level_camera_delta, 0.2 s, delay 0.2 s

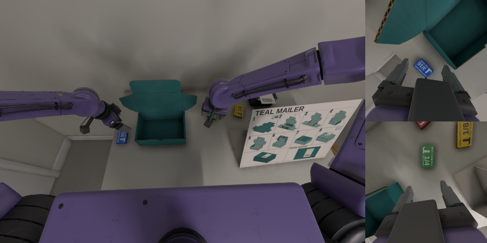R 137 553 342, 5 97 22, 97 1 -26, 72. L -275 559 304, 15 97 18, 64 4 -77, 88. Base. Head -2 61. Camera 676, 0 88 48, 100 0 0

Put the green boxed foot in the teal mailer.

R538540580475521508504 L468533477486570523506 B500500500 E501500
